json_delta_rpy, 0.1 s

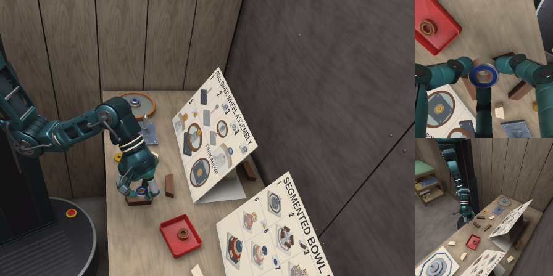R 410 284 157, 7 10 -99, -97 -23 -9, 29, tips 0 -23 152, 20 11 152, -20 11 152. Base. Camera 868 11 876, -52 53 -67, 58 80 18

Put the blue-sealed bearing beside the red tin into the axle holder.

{"arm": {"position": {"x": -19.7, "y": 11.4, "z": 7.2}, "rotation": {"roll": 5.2, "pitch": -3.2, "yaw": 1.1}, "grip": 0.10}}
